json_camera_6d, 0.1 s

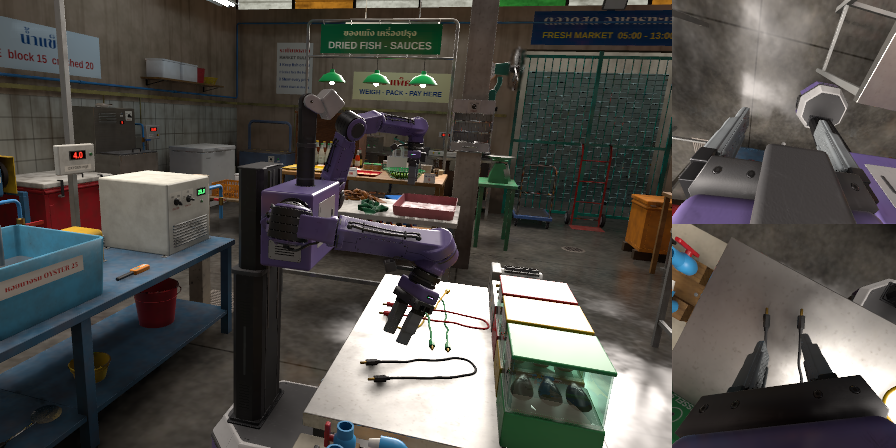R 136 243 1051, -43 90 5, -39 -23 89, 46. L 316 -181 1945, -5 97 22, -25 20 -95, 94. Base. Camera 1357, 5 -97 -22
{"right": {"position": [0.136, 0.243, 1.051], "rotation": [-0.814, -0.363, -0.453, -0.393, -0.231, 0.890], "gripper": 0.046}, "left": {"position": [0.316, -0.181, 1.945], "rotation": [0.966, 0.102, -0.237, -0.254, 0.205, -0.945], "gripper": 0.094}, "base": [0.000, 0.000, 0.000]}

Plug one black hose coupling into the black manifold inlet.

{"right": {"position": [0.129, 0.269, 1.029], "rotation": [-0.771, -0.536, -0.345, -0.261, -0.228, 0.938], "gripper": 0.046}, "left": {"position": [0.316, -0.181, 1.945], "rotation": [0.966, 0.103, -0.237, -0.253, 0.205, -0.945], "gripper": 0.094}, "base": [0.000, 0.000, 0.000]}
